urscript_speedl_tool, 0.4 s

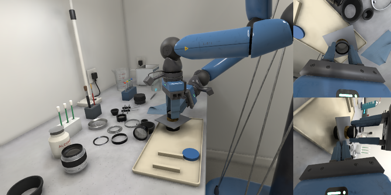R 96 287 608, -64 44 -63, -32 -90 -30, 7. L 77 261 555, 0 100 0, -18 0 98, 41. Base. Camera 330, -2 33 94, 100 7 0

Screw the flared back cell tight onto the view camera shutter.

speedl(in_tool([0.000, 0.000, -0.013, 0.01, -0.01, 0.00]), a=5) # right
rq_move(190) # right
speedl(in_tool([-0.001, -0.007, -0.052, -0.01, 0.00, -0.11]), a=5) # left
rq_move(106) # left
set_base([0.000, 0.000, 0.000])
